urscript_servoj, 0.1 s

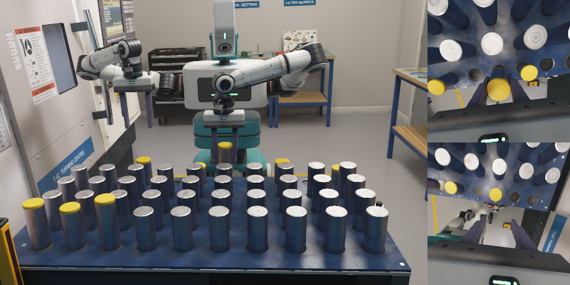R joints 136 64 -105 117 119 -104 54, 346 -290 193, 0 0 -100, 0 -100 0, 70. L joints 118 13 -108 96 -64 78 -105, 416 12 86, 0 0 -100, 0 -100 0, 50. Torso joints 383. Camera 1624 85 579, -94 -9 -34, -8 100 -4
servoj([2.3691, 1.1245, -1.8408, 2.0404, 2.0840, -1.8189, 0.9356]) # right
rq_move(116) # right
servoj([2.0510, 0.2305, -1.8766, 1.6700, -1.1101, 1.3576, -1.8246]) # left
rq_move(156) # left
set_torso([0.383])

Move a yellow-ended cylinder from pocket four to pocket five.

servoj([2.3700, 1.1266, -1.8405, 2.0441, 2.0839, -1.8184, 0.9374]) # right
servoj([2.0297, 0.2315, -1.8896, 1.6882, -1.1368, 1.3330, -1.8092]) # left
rq_move(184) # left
